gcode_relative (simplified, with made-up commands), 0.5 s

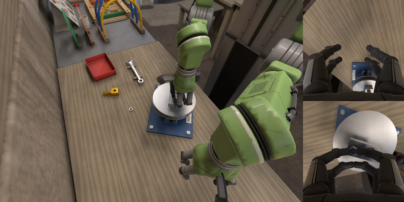R 364 68 938, 1 0 -100, -33 -94 0, 12, tips 19 -14 130, 18 14 130, -18 6 130, -18 -6 130. L 470 317 976, 0 0 -100, 78 -63 0, 62, tips 18 39 147, 18 -39 146, -18 -39 146, -18 39 146. Base. Camera 631 332 1416, -29 -52 -80, -88 48 0

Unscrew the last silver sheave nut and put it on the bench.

T1 G91 G1 X3.3 Y-16.2 Z2.4 A0.1 B0.4 C51.8 S0.0
T2 G91 G1 X0.0 Y0.0 Z0.0 A0.0 B0.0 C0.0 S62.1
